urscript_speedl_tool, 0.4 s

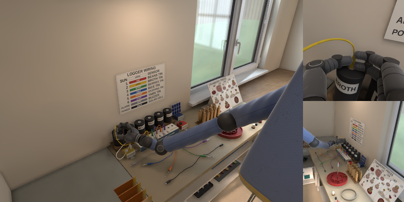R -264 783 1099, -83 -3 55, 55 -13 82, 1, tips 0 -14 159, 15 10 160, -15 11 161. Base. Camera 937, -1 46 89, 100 3 0

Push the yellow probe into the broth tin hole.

speedl(in_tool([0.008, 0.000, -0.006, 0.00, 0.01, 0.01]), a=5)
rq_move(219)
set_thumb([0.000, -0.068, 0.030])
set_index([0.000, 0.065, 0.021])
set_middle([0.000, 0.071, 0.021])
set_base([0.000, 0.000, 0.000])
